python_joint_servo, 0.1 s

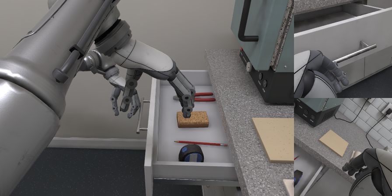R joints 112 34 -65 83 -102 96 -108, 583 80 456, 0 0 -100, 100 0 0, 104, tips 9 -10 133, 25 112 135, 7 113 135, -11 113 131. L joints -13 64 20 132 83 -70 29, 446 414 159, -10 -43 -90, -99 13 5, 34, tips 14 -25 134, 25 -77 135, 6 -72 135, -11 -77 131. Torso joints 528. Camera 603 -313 754, -7 81 -58, 100 6 -3
right.servo_j([1.957, 0.585, -1.129, 1.445, -1.782, 1.671, -1.885])
right.gripper.move(0.104)
right.move_thumb(0.009, -0.010, 0.133)
right.move_index(0.025, 0.112, 0.135)
right.move_middle(0.007, 0.113, 0.135)
right.move_ring(-0.011, 0.113, 0.131)
left.servo_j([-0.231, 1.113, 0.355, 2.299, 1.441, -1.223, 0.509])
left.gripper.move(0.034)
left.move_thumb(0.014, -0.025, 0.134)
left.move_index(0.025, -0.077, 0.135)
left.move_middle(0.006, -0.072, 0.135)
left.move_ring(-0.011, -0.077, 0.131)
torso.move(0.528)

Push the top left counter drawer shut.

right.servo_j([1.956, 0.585, -1.130, 1.443, -1.782, 1.671, -1.886])
left.servo_j([-0.144, 1.068, 0.257, 2.273, 1.251, -1.136, 0.538])
left.gripper.move(0.037)
left.move_thumb(0.014, -0.024, 0.134)
left.move_middle(0.007, -0.079, 0.136)
left.move_ring(-0.011, -0.078, 0.131)
